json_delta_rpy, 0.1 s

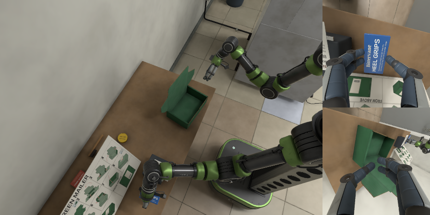R 549 -173 968, 15 78 -61, -34 62 71, 4, tips 0 -11 145, 12 11 147, -12 10 146. L 535 579 887, -2 3 -100, -15 99 4, 47, tips 0 30 145, 12 -34 146, -12 -34 146. Base. Camera 411 656 2043, 23 -42 -88, -88 -47 -1

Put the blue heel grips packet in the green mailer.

{"right": {"position": {"x": 0.0, "y": -0.6, "z": -0.1}}, "left": {"position": {"x": 2.0, "y": -24.7, "z": 6.3}, "rotation": {"roll": 0.2, "pitch": 0.5, "yaw": -1.0}, "grip": 0.25}}
